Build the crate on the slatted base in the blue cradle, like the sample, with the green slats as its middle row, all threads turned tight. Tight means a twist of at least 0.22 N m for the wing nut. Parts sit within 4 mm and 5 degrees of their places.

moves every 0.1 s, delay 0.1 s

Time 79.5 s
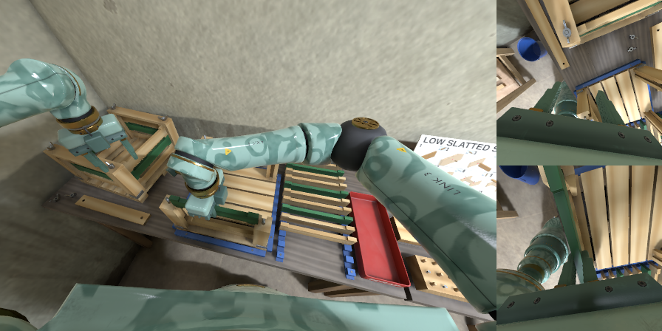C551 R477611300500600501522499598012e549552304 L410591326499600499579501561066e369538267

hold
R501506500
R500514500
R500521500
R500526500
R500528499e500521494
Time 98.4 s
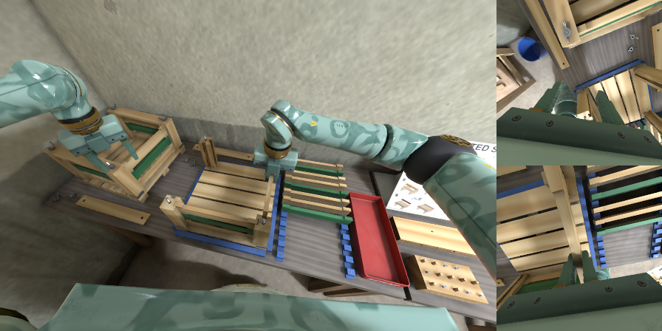C551 R519611326500600501598500478012e586558299 L410592326499600499579501561066e369538267

hold
hold
R500508499
R500518499
R500526499
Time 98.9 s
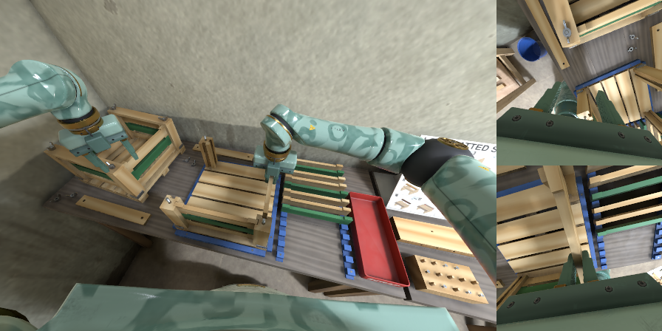C551 R519615326500600501598500478012e586560299 L410592326499600499579501561066e369538267

R500530500
R500533500
R500533499
R500532499e496513496
R500532499e496511497
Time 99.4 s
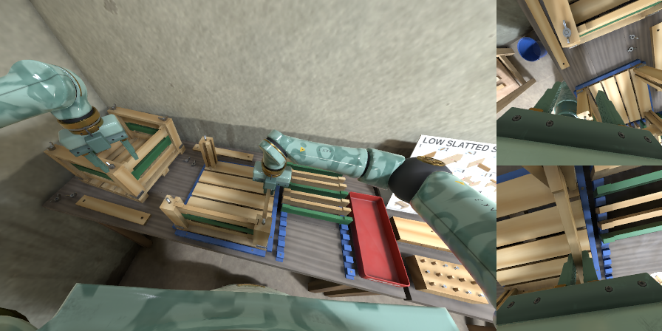C551 R519633326500600501598500478012e584569296 L410592326499600499579501561066e369538267

R500529500
R500525500
R500518499
R500512499
R500505500
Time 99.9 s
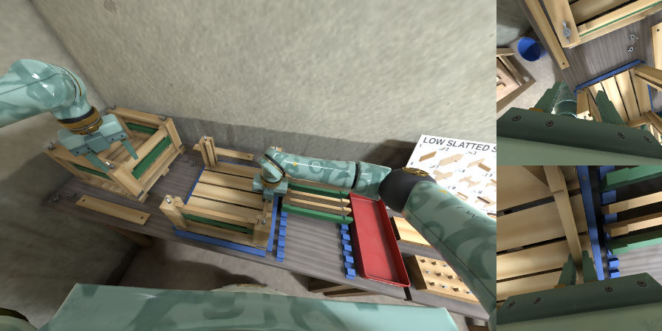C551 R519645326500600501598500478012e582575294 L410592326499600499579501561066e369538267

R500501500500500500514
hold
hold
hold
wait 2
R500492500
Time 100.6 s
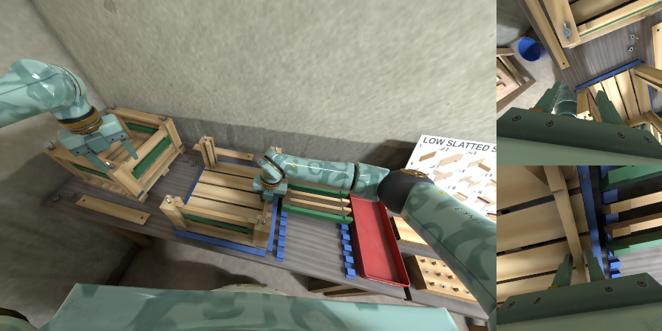C551 R519646326500600501598500478026e582575294 L410592326499600499579501561066e369538267

R501484500500499500500
R504477499500497500500
R507474497500494500497
R514481496500487500500
R521491494499479500500
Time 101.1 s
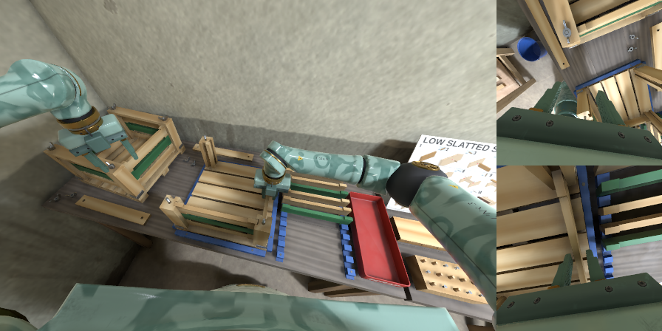C551 R521635326500600501599500486023e587568295 L410592326499600499579501561066e369538267

R527498492499472500500
R531501492500468500500
R533504491500468500500
R533505491500468500500
R533506491500467500500
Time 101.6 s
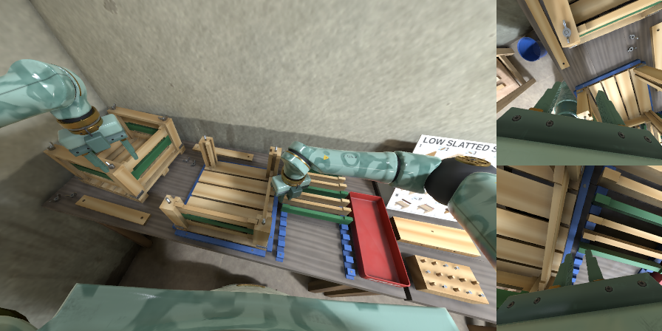C551 R538635321500600501592500540023e602562290 L410592326499600499579501561066e369538267

R533506491500467500500
R533505491500466500500
R533505491500467500500
R531505492500469499500
R528505492500471499500
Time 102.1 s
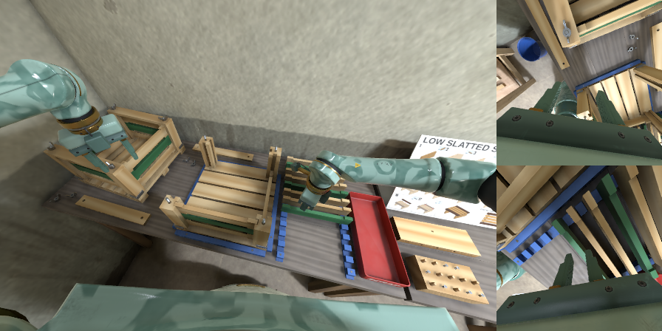C551 R556639316500600501550499587023e615556282 L410592326499600499579501561066e369538267

R521504494500478500500
R514503496500486500500
R507501498500493500500
hold
hold
